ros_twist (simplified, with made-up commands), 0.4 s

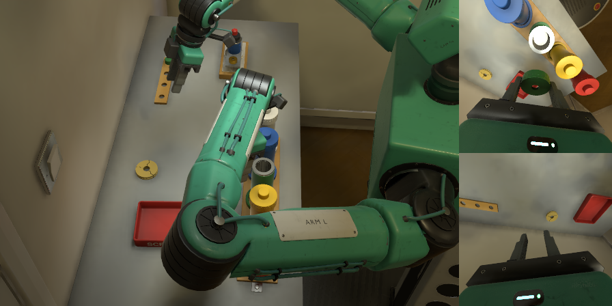R 626 -92 212, 29 19 -94, -54 84 0, 35. L 428 105 189, 12 10 -99, -67 74 0, 58. Camera 267 815 1085, 15 -63 -76, -97 -24 1

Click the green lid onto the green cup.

right_twist: {linear: {x: 0.000, y: -0.002, z: 0.000}, angular: {x: 0.00, y: 0.00, z: 0.00}}
right_gripper: {position: 0.035}
left_twist: {linear: {x: -0.112, y: -0.114, z: -0.016}, angular: {x: -0.06, y: 0.06, z: 0.21}}
left_gripper: {position: 0.048}
